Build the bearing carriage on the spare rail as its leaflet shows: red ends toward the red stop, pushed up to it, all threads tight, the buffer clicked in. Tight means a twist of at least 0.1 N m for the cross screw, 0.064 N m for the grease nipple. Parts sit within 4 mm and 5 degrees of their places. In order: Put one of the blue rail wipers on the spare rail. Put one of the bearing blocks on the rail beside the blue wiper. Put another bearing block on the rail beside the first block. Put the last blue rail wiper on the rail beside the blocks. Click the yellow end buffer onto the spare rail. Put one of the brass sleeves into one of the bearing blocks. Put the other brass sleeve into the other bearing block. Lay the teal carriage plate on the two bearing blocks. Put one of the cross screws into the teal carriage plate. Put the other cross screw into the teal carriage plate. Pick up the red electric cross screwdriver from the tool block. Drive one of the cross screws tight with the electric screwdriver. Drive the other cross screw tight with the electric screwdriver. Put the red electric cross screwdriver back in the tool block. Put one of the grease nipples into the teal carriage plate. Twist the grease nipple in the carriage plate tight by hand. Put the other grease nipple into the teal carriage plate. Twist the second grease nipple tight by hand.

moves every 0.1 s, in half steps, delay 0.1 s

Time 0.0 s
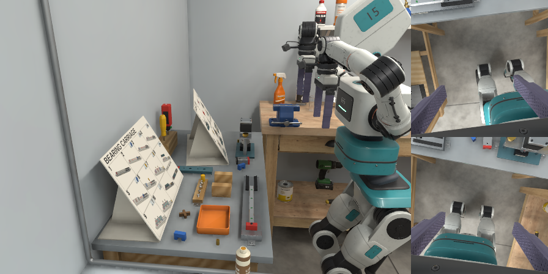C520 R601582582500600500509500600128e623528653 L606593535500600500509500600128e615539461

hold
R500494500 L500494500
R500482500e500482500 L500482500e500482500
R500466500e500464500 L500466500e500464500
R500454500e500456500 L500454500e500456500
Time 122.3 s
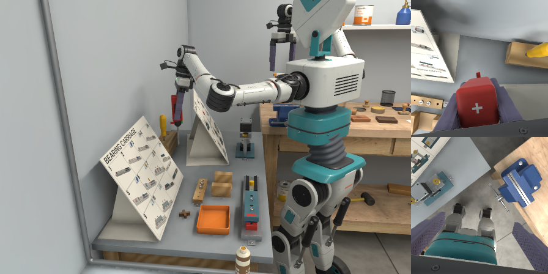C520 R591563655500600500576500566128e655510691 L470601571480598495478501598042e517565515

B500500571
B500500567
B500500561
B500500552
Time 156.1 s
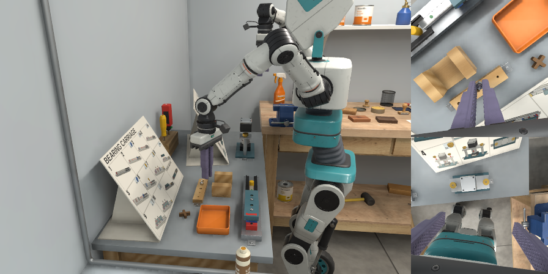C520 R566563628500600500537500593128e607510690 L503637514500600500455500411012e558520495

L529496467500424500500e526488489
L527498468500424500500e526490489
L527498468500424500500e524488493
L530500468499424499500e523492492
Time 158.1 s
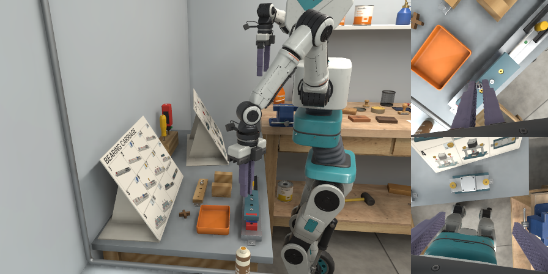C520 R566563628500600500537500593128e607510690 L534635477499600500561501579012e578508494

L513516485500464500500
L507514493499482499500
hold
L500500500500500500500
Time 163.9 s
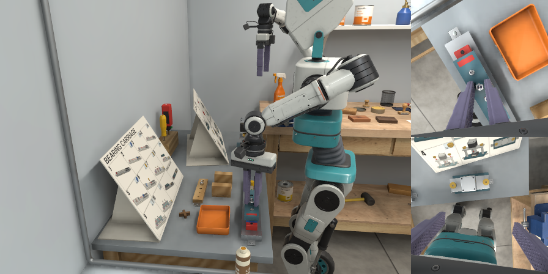C520 R566563628500600500537500593128e607510690 L537641475500600500408500540020e602537469

L500498500500390500500
L500498500500386500500
L500500500500386500500e493486507
L500500500500386500500
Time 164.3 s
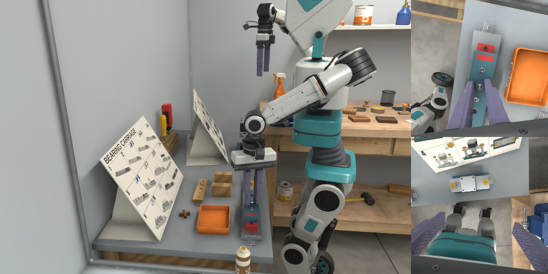C520 R566563628500600500537500593128e607510690 L537640475500600500409500459020e600533470

L500500500500386500500
L500500500500386500500
L500500500500386500500
L500500500500386500500
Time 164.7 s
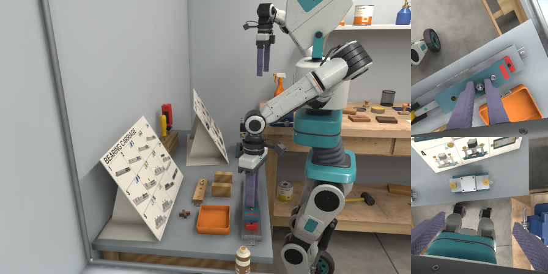C520 R566563628500600500537500593128e607510690 L537640475500600500473500404020e597528473

L500500500500388500500
L500500500500388500500e484480512
L500500500500386500500
L500500500500386500500
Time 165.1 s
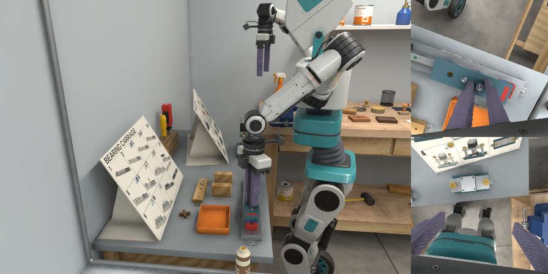C520 R566563628500600500537500593128e607510690 L537640475500600501556500417020e593523476

L500500500500386500500
L499500501500386500500
L500500500500386500500
L500500500500388500500
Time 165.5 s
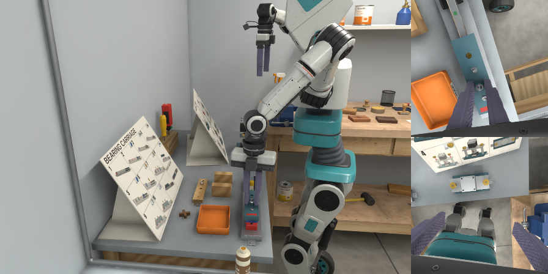C520 R566563628500600500537500593128e607510690 L536640475500600500600500491020e586517483

L500498500500388500500
L500500500501386499500
L500500500501386499500
L500500500500388500500e467486532
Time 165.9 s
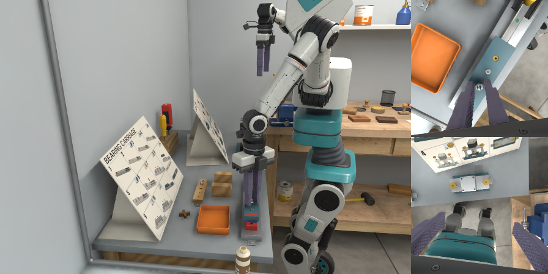C520 R566563628500600500537500593128e607510690 L537640475500600501571500570020e577512490

L500500500500388500500
L500500500500394500480
L500500500500436500500
L499500501500480500500
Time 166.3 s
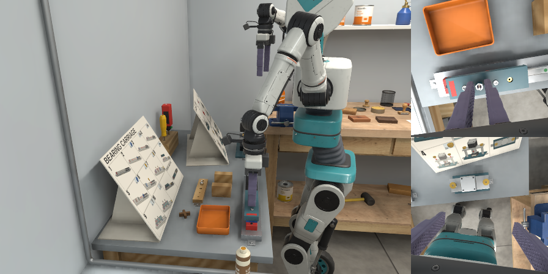C520 R566563628500600500537500593128e607510690 L537640475500600500499500600020e571509497

L500500500
hold
hold
hold
hold
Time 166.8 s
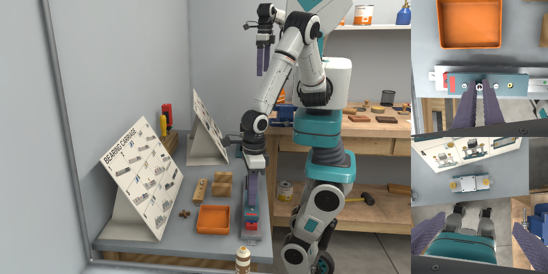C520 R566563628500600500537500593128e607510690 L536640475500600500496500600012e571510497

L500500500500548500500
L500500500500596500500
L500500500500612500500e543514458
L500500500500614500500
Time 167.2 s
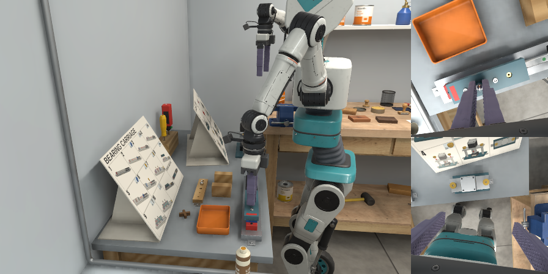C520 R566563628500600500537500593128e607510690 L536640475500600500552500586012e577511491

L500500500500614500500
L500500500501612501500
L500500500501612501500
L500500500500612503500
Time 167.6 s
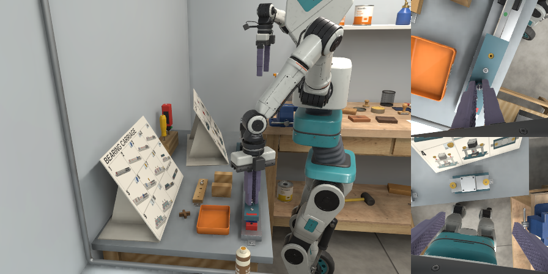C520 R566563628500600500537500593128e607510690 L536640475500600501599500516012e585516483

L500500500501614501500
L500500500500614500500
L500500500499612501500
L500500500500612503500
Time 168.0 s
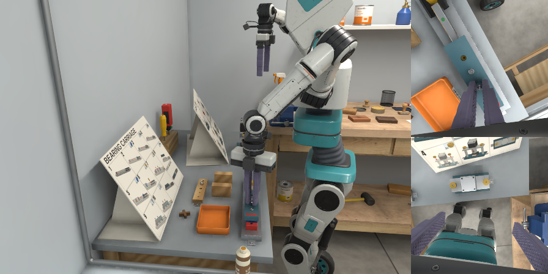C520 R566563628500600500537500593128e607510690 L537640475500600500576500434012e592522478

L500500500501614501500
L500500500500614500500e526532478
L500500500500614500500
L499500501501614501500
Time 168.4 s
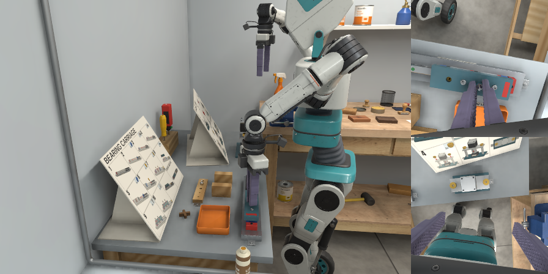C520 R566563628500600500537500593128e607510690 L537640475500600500498500400012e597528473

L499500501501612501500
L499500501500612500500
L500500500500614500500
L500500500501614501500
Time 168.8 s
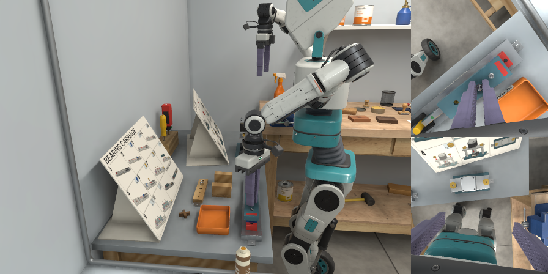C520 R566563628500600500537500593128e607510690 L537640475500600500422500437012e600532471

L500500500500614500500
L499502501500614500500
L499502501500614500500e510522490
L501502501500606500510
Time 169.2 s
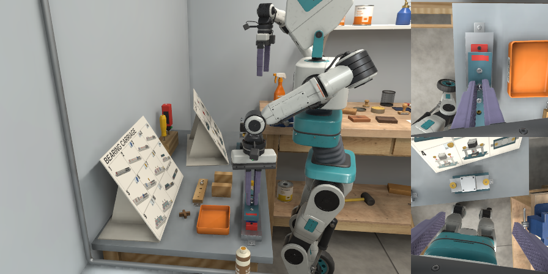C520 R566563628500600500537500593128e607510690 L536640475500600500402500519012e602537469

L501500501500566500508
hold
L500500500500502500500
L499500499500492500500
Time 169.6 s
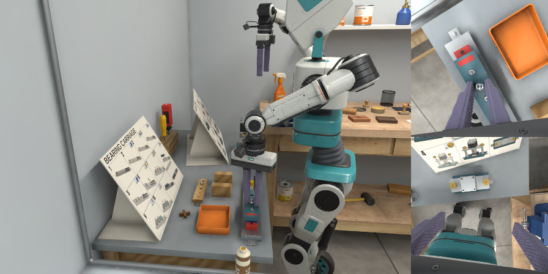C520 R566563628500600500537500593128e607510690 L537640475500600500411500547020e603538468

L499500499500454500500
L500500500500412500500
L500500500500394500500
L500500500500390500500e494488506
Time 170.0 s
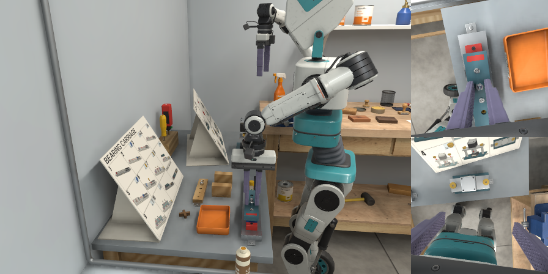C520 R566563628500600500537500593128e607510690 L537641475500600500400500493020e601535469

L500500500500390500500
L500500500500392500500
L500500500500392500500
L500500500501390501500
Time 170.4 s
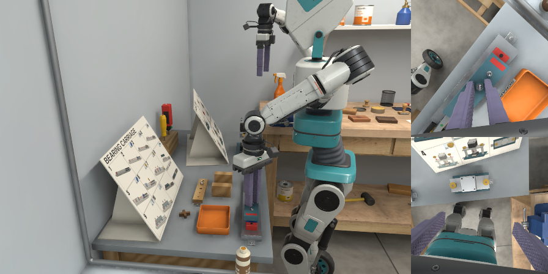C520 R566563628500600500537500593128e607510690 L537641475500600500438500421020e599532471

L500500500500390500500
L500500500500390500500
L499500501500392500500e488482511
L501498501500392500500
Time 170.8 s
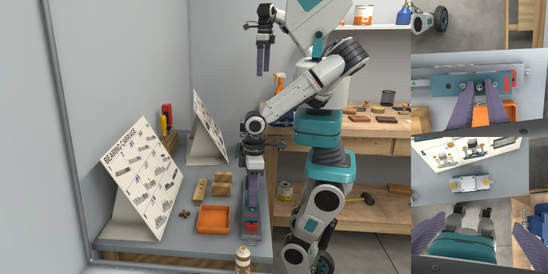C520 R566563628500600500537500593128e607510690 L536641475500600501518501402020e596527474

L500500500500390500500
L500500500500390500500
L500500500500392500500
L500500500500392500500
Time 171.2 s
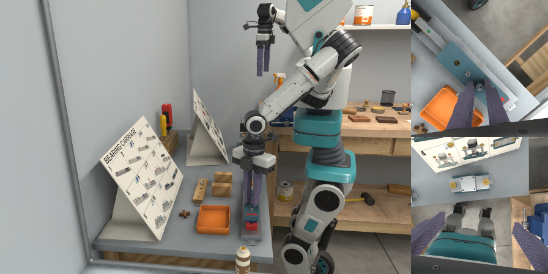C520 R566563628500600500537500593128e607510690 L537641475500600500585500447020e591521478

L500500500500390500500
L500500500500390500500e473478524
L500500500501392499500
L500498500501400499480
